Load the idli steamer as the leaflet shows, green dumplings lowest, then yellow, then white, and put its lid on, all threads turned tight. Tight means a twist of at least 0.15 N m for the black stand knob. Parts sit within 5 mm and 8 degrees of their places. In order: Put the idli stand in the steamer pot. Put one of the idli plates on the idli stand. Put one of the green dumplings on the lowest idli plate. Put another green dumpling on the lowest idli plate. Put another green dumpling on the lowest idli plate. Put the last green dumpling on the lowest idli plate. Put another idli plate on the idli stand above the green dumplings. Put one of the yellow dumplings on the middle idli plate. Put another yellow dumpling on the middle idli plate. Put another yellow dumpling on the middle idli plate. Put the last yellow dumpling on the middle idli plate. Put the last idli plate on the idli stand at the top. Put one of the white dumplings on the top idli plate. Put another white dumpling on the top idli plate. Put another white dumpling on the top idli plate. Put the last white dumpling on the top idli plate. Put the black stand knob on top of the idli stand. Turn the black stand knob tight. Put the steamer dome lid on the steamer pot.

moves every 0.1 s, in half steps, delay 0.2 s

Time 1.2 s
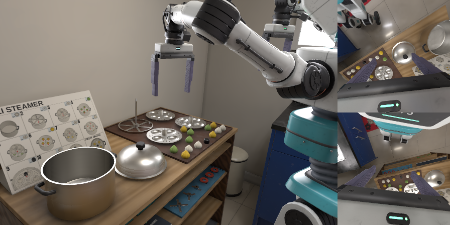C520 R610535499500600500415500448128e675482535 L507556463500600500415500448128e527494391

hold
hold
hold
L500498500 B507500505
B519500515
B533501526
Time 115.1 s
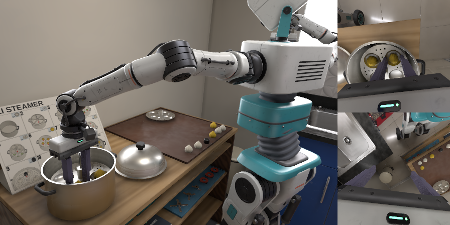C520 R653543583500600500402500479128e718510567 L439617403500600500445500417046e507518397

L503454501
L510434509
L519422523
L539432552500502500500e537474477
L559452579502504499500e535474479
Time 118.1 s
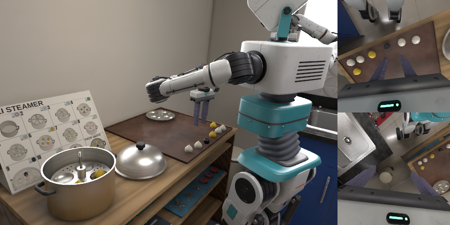C520 R653543583500600500402500479128e718510567 L551614535499600500424499435046e497560486

L574540555
L548540534501502497500
L523536518
L506522506
L503506501
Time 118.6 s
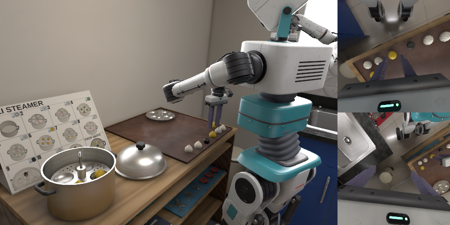C520 R653543583500600500402500479128e718510567 L567624548499600499423499437046e511565500

hold
hold
L499522503
L499544504
L501548502
L500540500
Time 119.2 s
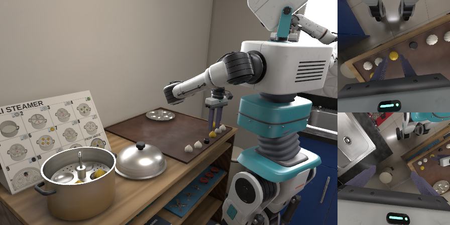C520 R653543583500600500402500479128e718510567 L568628548500600500422500437046e512568499

L500524500
hold
hold
hold
L500500500500500500497
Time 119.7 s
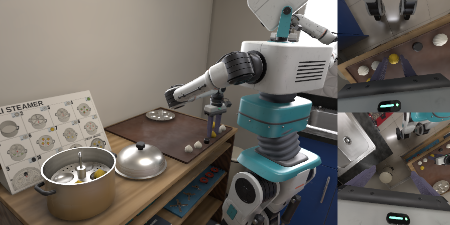C520 R653543583500600500402500479128e718510567 L568635549500600500422500437046e512570498

L500500500500500500496
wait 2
L500500500500500500497
hold
L500500500500500500497
hold
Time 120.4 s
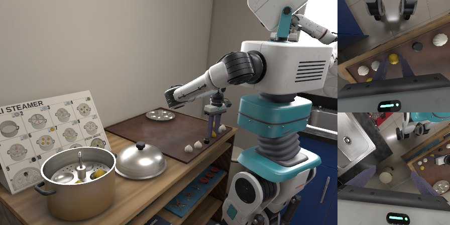C520 R653543583500600500402500479128e718510567 L568635549500600500422500437039e512570498

hold
L500500500500500500497
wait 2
L500490500
L500474500500500500497
L491460492500500500496
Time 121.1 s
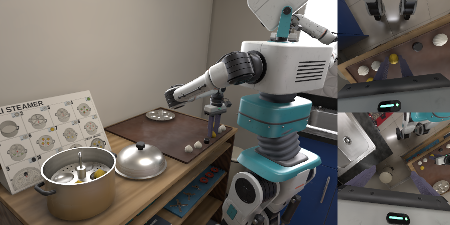C520 R653543583500600500402500479128e718510567 L568635549500600500422500437034e512570498

L478452478500500500508
L457450460500498500508e453474467
L432452439500494500500e436470442
L417456425498492501508
L411458418498492501500
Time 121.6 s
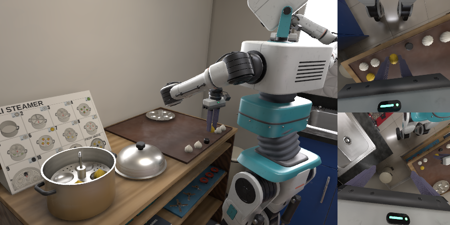C520 R653543583500600500402500479128e718510567 L561623542500600501423501436032e502564490

L408460417498490501500
L410464417498490501500
L410466417497488499500
L408466417497488499500
L408464415498486501500
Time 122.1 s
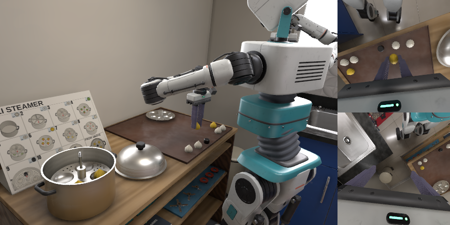C520 R653543583500600500402500479128e718510567 L536612519500600501429501429031e487553458

L408464417498486501500
L410466417498486501500
L408468415498486501500
L408468415498486501500
L406468416498484501500
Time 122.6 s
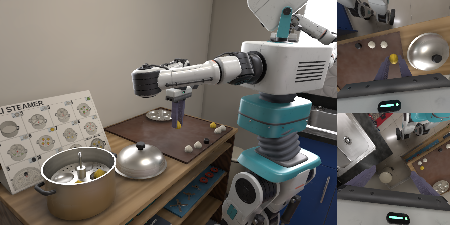C520 R653543583500600500402500479128e718510567 L511602496500600501439501421031e490533420

L408470415498484501500e558440421
L408472415499484503500e557456432
L406472416501484502500
L408474415500486500500
L408476415498486501500
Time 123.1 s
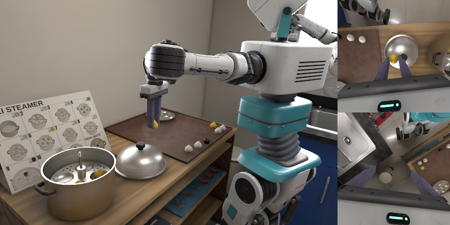C520 R653543583500600500402500479128e718510567 L485594473500600501452501412031e506517399

L408476415497486503500
L408478415499486503500
L405482414498488501500
L405486414498488501500e491510505
L406490416499488503500
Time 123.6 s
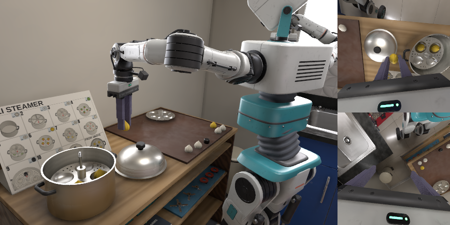C520 R653543583500600500402500479128e718510567 L460587449500600501464501407031e511513395

L405496414499488503500
L403500415498490501500
L410508421498492501500
L417520429497494503500
L437528445497496503500
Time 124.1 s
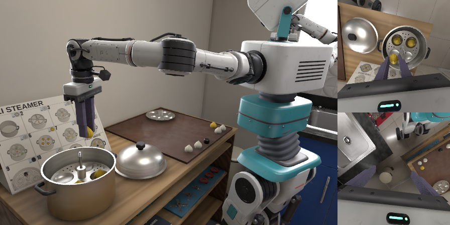C520 R653543583500600500402500479128e718510567 L434585425501600502474502403031e503518401

L464534470
L483528487
hold
hold
hold
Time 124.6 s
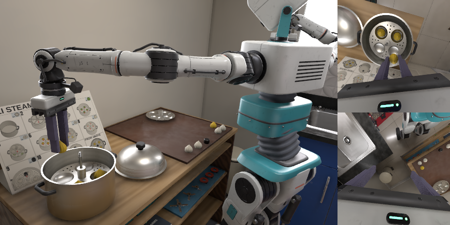C520 R653543583500600500402500479128e718510567 L422592414500600501476500403031e497523408

hold
L498520501
L498540501
L501562502
L501576502
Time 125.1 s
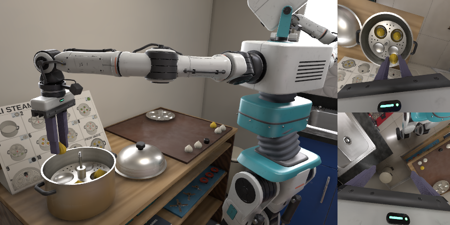C520 R653543583500600500402500479128e718510567 L422595414500600500476500403031e497524408

L500578500
L500570500
L500550500
L500532500
L499514498
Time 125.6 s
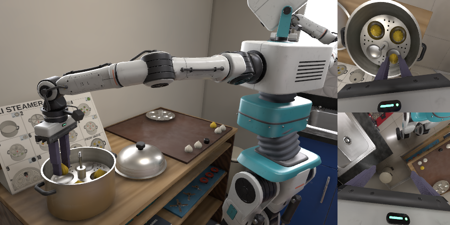C520 R653543583500600500402500479128e718510567 L422614414500600500476500403031e494527412

hold
hold
hold
hold
L500500500500500500515
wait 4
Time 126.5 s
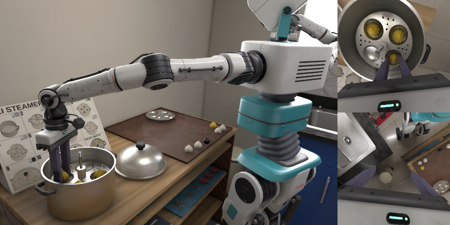C520 R653543583500600500402500479128e718510567 L422617414500600500476500403032e494528412

hold
L501488502
L501464502
L504444507
L512430521
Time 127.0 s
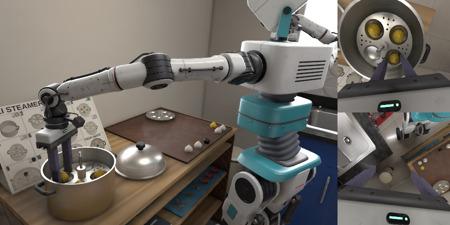C520 R653543583500600500402500479128e718510567 L422612414500600500476500403046e495527411

L523434549
L538448580500502500500
L548464604
L554476615501504497500
L555484617501504497500
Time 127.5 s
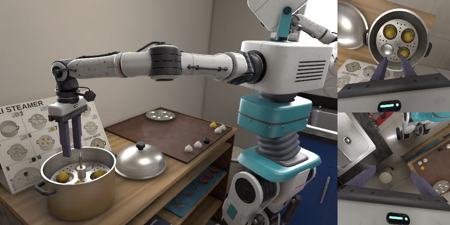C520 R653543583500600500402500479128e718510567 L430598431499600500475500403046e500520405

L555492618501504497500e489516512
L559496617502506499500e483522518
L562498614502506499500
L569500610501506497500
L574504606499506498500
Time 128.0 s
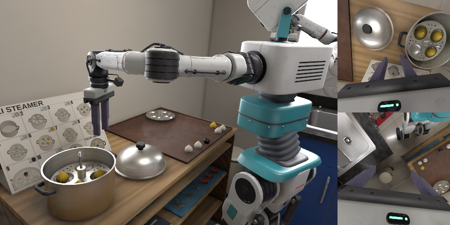C520 R653543583500600500402500479128e718510567 L446595463499600500471500404046e497523408

L576506605500506500500
L581508601502506499500
L586510597501506497500
L587510595502506499500
L589512592502506499500
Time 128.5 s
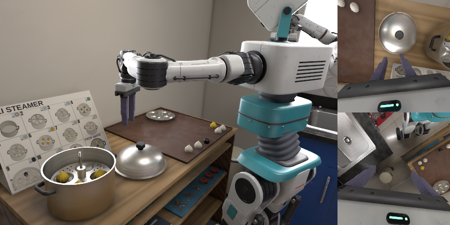C520 R653543583500600500402500479128e718510567 L468597492500600500465499406046e490532421

L592514589501506497500
L594514588499506498500e482534584
L595516586500506500500
L597516585502506499500
L598518583502506499500
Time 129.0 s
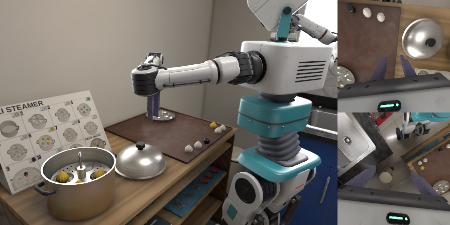C520 R653543583500600500402500479128e718510567 L493601517499600500460499408046e484542443

L597518581500506500500
L599518580499506498500
L601518580502506499500
L601520578502506499500e540522605
L601520578502506499500e548516602
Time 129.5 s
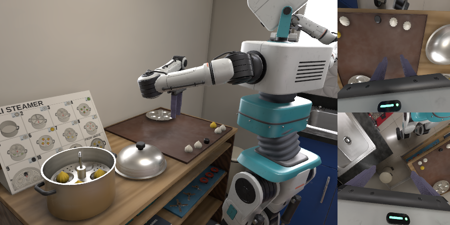C520 R653543583500600500402500479128e718510567 L521606540500600500455499411046e489552474

L601520580502506499500e557516599
L601522578502506499500e566514594
L601524578502506499500e572510587
L601528578
L599530578502504499500
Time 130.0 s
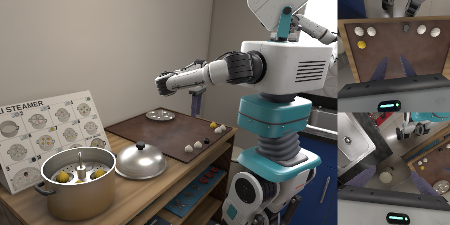C520 R653543583500600500402500479128e718510567 L548612562500600499450499413046e506556501

L593534574
L584536566502504499500
L564538552
L539534533
L518526515
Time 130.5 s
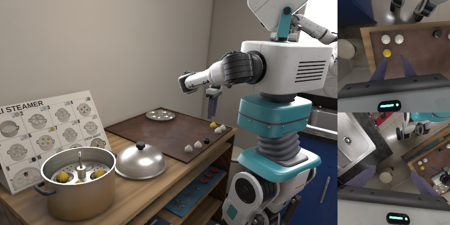C520 R653543583500600500402500479128e718510567 L572621580499600499447499415046e531557519

L506512504
hold
hold
hold
L499524503
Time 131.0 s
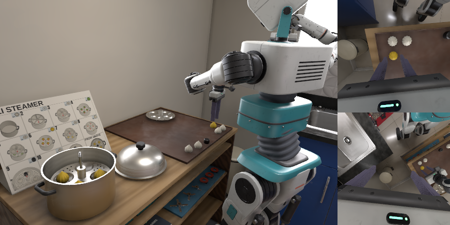C520 R653543583500600500402500479128e718510567 L575625582500600500447500415046e534558519

L498546505
L499550503
L500540500e505510496
L501522502
L501508502
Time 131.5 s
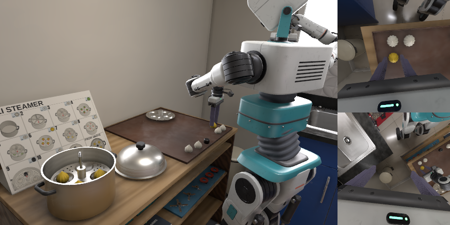C520 R653543583500600500402500479128e718510567 L574634583500600500447500415046e536562519

hold
hold
L500498500500500500497
L500498500500500500496
hold
hold
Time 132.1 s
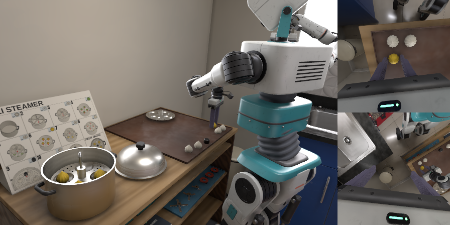C520 R653543583500600500402500479128e718510567 L575635583500600500447500415046e537562519

L500500500500500500497
hold
L500500500500500500497
hold
L500498500500500500497
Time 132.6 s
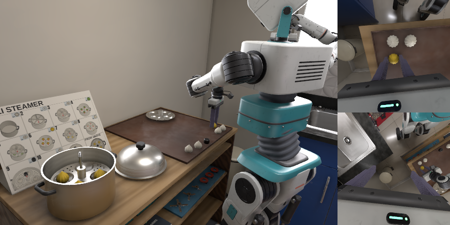C520 R653543583500600500402500479128e718510567 L574635583500600500447500415037e537562519

L500484500
L497468497
L487458487500500500497
L473454471
L450456447
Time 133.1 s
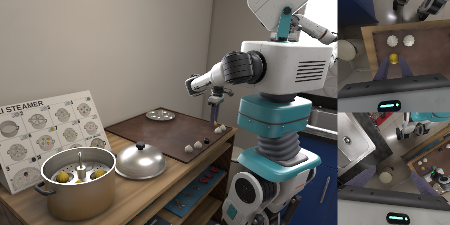C520 R653543583500600500402500479128e718510567 L573629582500600500447500415034e533560518

L431462428e406496448
L421468417499502498497
L417472412497502499496
L416474410498502501508
L416476408498502501508
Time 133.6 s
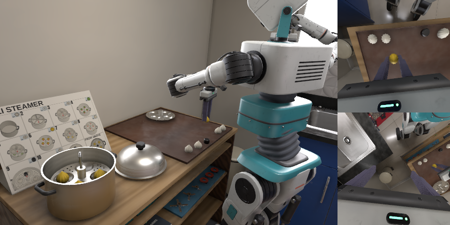C520 R653543583500600500402500479128e718510567 L555619563500600501447501415032e509559503

L416476408
L415476411e437476401
L416478410498502501500e444468397
L416478410498504501500
L416476408
